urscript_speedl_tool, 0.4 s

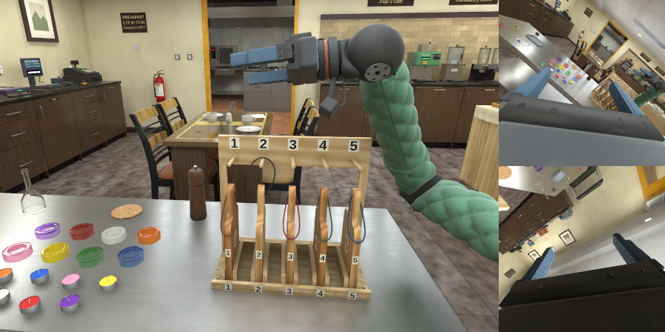R -4 30 578, -97 13 19, -22 -30 -93, 110. L -333 108 29, -21 7 97, 89 -39 22, 110. Camera 509, 0 34 94, 100 1 0

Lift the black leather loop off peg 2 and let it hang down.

speedl(in_tool([0.039, 0.031, 0.019, 0.08, 0.20, 0.53]), a=5) # right
rq_move(0) # right
speedl(in_tool([0.000, 0.000, 0.000, 0.00, 0.00, 0.00]), a=5) # left
rq_move(0) # left
